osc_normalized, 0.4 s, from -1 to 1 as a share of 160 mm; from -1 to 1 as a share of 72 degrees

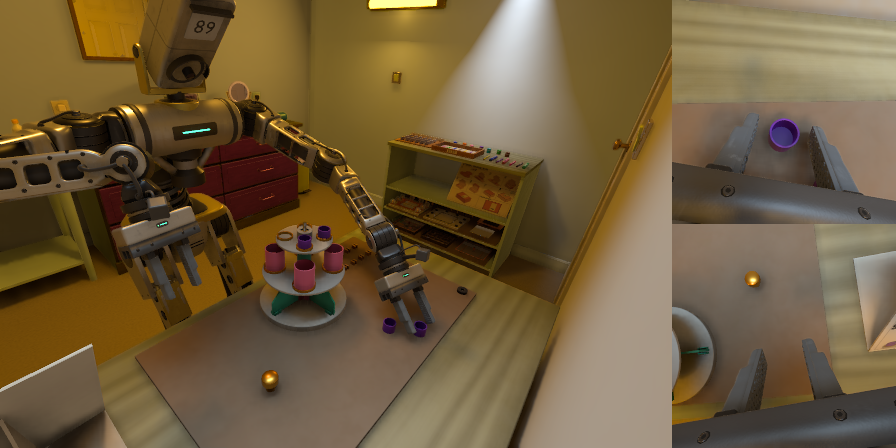R 428 -250 192, 42 1 -91, 3 -100 0, 37. L 725 107 34, 70 -23 -67, -32 -95 0, 50. Base. Camera 883 -454 547, -52 72 -46, 79 61 6

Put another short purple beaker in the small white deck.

[0.000, 0.000, 0.000, 0.000, 0.000, 0.000, 0.33, -0.001, -0.001, -0.003, 0.000, 0.000, 0.000, 0.56, 0.000, 0.000, 0.000]
